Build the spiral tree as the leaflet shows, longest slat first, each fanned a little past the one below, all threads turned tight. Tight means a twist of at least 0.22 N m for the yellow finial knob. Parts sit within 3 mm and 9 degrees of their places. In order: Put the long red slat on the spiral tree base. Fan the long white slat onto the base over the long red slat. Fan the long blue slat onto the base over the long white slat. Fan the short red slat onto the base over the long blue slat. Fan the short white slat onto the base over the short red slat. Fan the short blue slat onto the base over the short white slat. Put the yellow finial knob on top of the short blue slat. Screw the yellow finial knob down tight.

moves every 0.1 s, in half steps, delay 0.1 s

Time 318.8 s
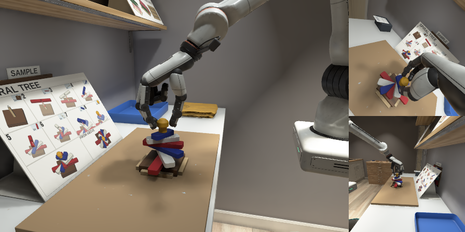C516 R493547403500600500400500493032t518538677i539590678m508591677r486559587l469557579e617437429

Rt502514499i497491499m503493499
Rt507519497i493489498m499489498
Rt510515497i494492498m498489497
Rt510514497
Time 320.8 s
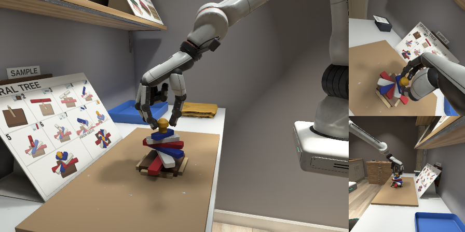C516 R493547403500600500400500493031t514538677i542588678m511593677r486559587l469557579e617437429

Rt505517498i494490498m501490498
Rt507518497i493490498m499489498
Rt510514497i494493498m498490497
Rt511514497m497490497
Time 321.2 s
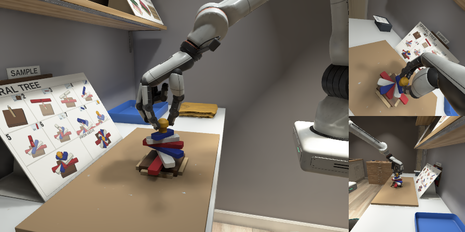C516 R493547403500600500400500493020t512545677i542583678m516589677r486559587l469557579e617437429

Rt512514496i494494497m495490496
R504500501t512515496i493494497m494490497
Rt512516495i492494497m494489497
Rt511517495i492493497m494489497
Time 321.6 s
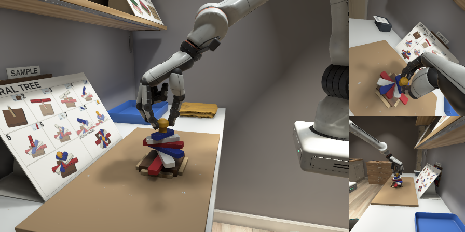C516 R493547403500600500400500493023t518543677i537587679m511587677r486559587l469557579e617437429

Rt510518495i492492497m495488497
Rt508519495i493491497m497489497
Rt506519495m499490497
Rt503499500i498501500m497502501
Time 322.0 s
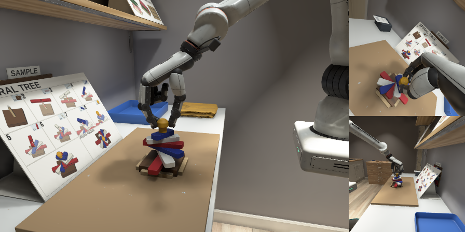C516 R493547403500600500400500493022t527542677i529591679m505580676r486559587l469557579e617437429

Rt502496500i500504500m495505501
Rt500496500i502503500m496506501
Rt494496499i507500499m501507500
Rt487498500i512496500m508509500
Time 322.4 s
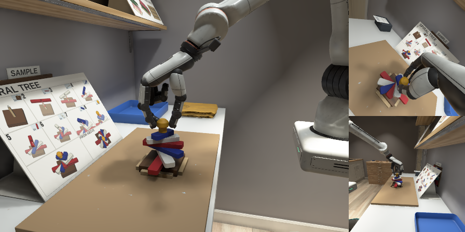C516 R494547403500600500400500493028t530539677i528594679m500583677r486559587l469557579e617437429

Rt483501500i514492500m513510500
Rt486504500i510491500m512506500
Rt495509499i503491499m507499499
Rt503515498i496490498m502492498
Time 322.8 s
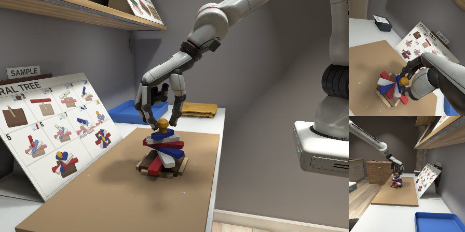C516 R493547403500600500400500493030t512539677i544587679m513594677r486559587l469557579e617437429

Rt507518497i493490498m499489498
Rt510514498i494492498m498490498
Rt510514497i494493497m498490497
Rt511514497i494493497m497490497
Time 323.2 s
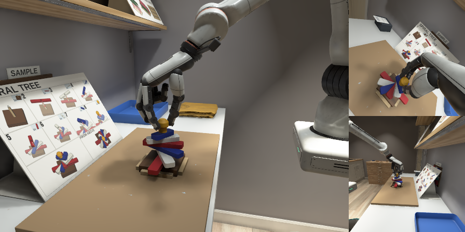C516 R493547403500600500400500493020t512545677i542583679m515589677r486559587l469557579e617437429

Rt511515496i493494497m495490497
Rt511515496i492494497m494489497
Rt511516495i491493497m494489497
Rt510517495i492492497m495489497
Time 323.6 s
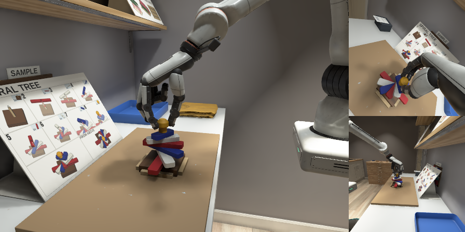C516 R493547403500600500400500493023t519543678i537587679m511586677r486559587l469557579e617437429

Rt509518495i493491497m496489497
Rt507519495i495491497m498490498
Rt503500499i497500499m497500500
Rt502497499i500503499m495503500
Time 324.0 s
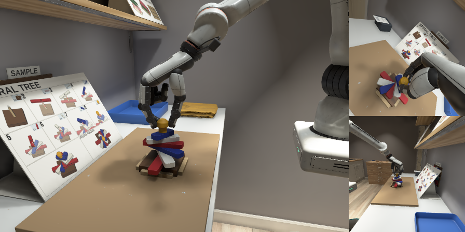C516 R493547403500600500400500493022t528542677i528591679m505579676r486559587l469557579e617437429

Rt501496499i501503499m495505500
Rt497496500i505501500m499506501
Rt490498500i510498500m506509501
Rt484500500i514493500m512510500
